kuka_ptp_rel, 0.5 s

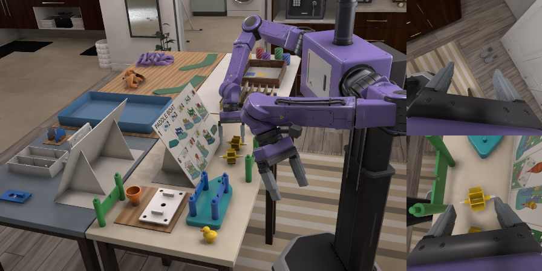R joints 107 60 41 120 91 34 -44, 416 -164 94, 10 50 -86, 98 -20 0, 80. L joints 149 72 33 108 21 149 77, 408 498 334, -23 52 -82, 91 42 1, 80. Torso joints 838. Base. Camera 702 1267 963, -10 -86 -50, -99 16 -7

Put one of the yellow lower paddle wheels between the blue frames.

R: PTP_REL {A1 -5.76, A2 -5.12, A3 1.43, A4 -4.83, A5 1.05, A6 -4.23, A7 0.47}
R: GRIP(53.7)
